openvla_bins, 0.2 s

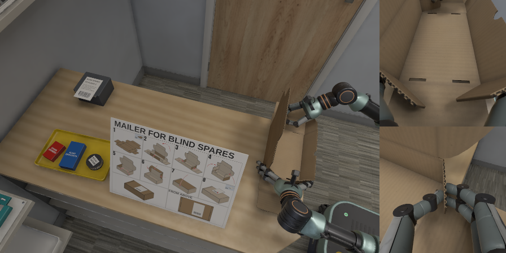R 385 -26 1051, -81 41 42, -16 -84 51, 0, tips 0 -5 143, 12 10 145, -12 9 145. L 344 168 934, 22 -36 91, 95 29 -11, 126, tips 0 95 133, 12 -98 132, -12 -91 136. Base. Camera 905, 1 -53 -84

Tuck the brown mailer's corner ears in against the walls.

128 128 128 128 128 128 0 128 128 128 128 128 128 128 128 128 126 127 126 129 130 127 255 128 128 128 128 127 127 128 130 129 128 128 128
